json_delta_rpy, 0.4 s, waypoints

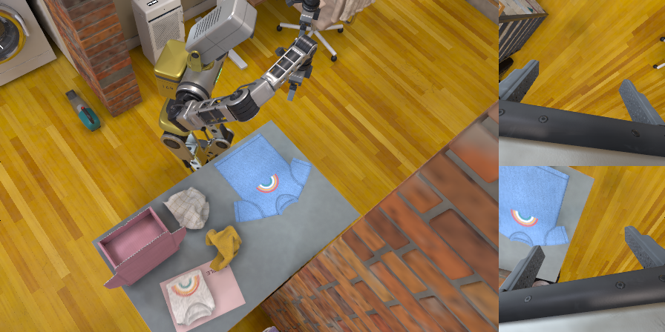R 404 14 371, 0 0 -100, 0 100 0, 110. L 375 350 322, 0 0 -100, 0 100 0, 110. Base. Camera 396 -911 1546, -4 42 -90, 96 28 8

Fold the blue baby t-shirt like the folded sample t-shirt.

{"right": {"position": {"x": -0.3, "y": -0.5, "z": 0.1}}, "left": {"position": {"x": 0.1, "y": -0.7, "z": 0.6}, "rotation": {"roll": 0.0, "pitch": -0.1, "yaw": 0.0}}, "base": {"forward": 9.5, "left": -0.3, "turn_left": -11.5}}
